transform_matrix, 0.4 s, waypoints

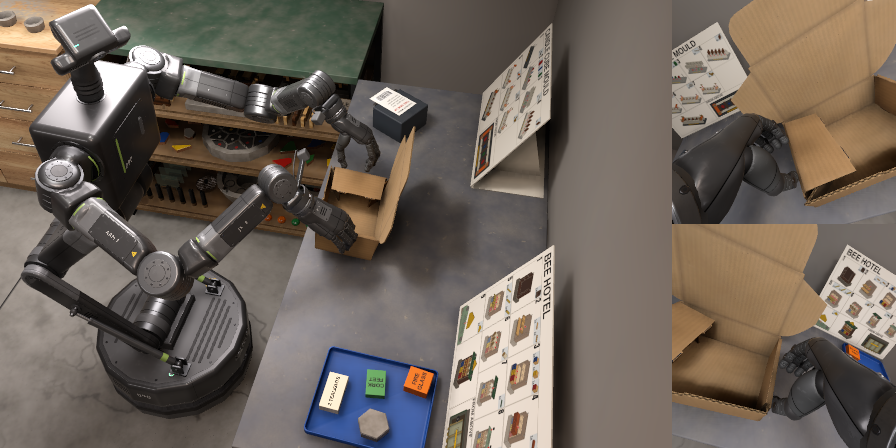R 625 -113 102, 2 21 -98, 100 -10 0, 45, tips 13 17 124, 21 76 126, 4 77 125, -12 77 122, -27 79 109. L 625 127 103, 1 -22 -98, -99 -10 1, 44, tips 14 -18 124, 21 -76 125, 4 -77 125, -12 -77 122, -28 -79 109. Base. Camera 873 -1065 1250, -16 64 -75, 97 23 -2
right matrix: 0.098 0.995 0.017 0.625 0.973 -0.099 0.210 -0.113 0.210 -0.004 -0.978 0.102; gripper: 0.045; thumb: 0.013 0.017 0.124; index: 0.021 0.076 0.126; middle: 0.004 0.077 0.125; ring: -0.012 0.077 0.122; little: -0.027 0.079 0.109
left matrix: 0.102 -0.995 0.015 0.625 -0.971 -0.103 -0.216 0.127 0.217 0.008 -0.976 0.103; gripper: 0.044; thumb: 0.014 -0.018 0.124; index: 0.021 -0.076 0.125; middle: 0.004 -0.077 0.125; ring: -0.012 -0.077 0.122; little: -0.028 -0.079 0.109
base: 0.000 0.000 0.000

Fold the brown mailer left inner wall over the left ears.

right matrix: 0.104 0.995 0.009 0.623 0.970 -0.103 0.221 -0.104 0.221 -0.014 -0.975 0.102; gripper: 0.044; thumb: 0.031 0.017 0.124
left matrix: 0.105 -0.994 0.008 0.624 -0.968 -0.104 -0.227 0.119 0.227 0.016 -0.974 0.102; gripper: 0.045; thumb: 0.033 -0.016 0.124; index: 0.021 -0.077 0.125
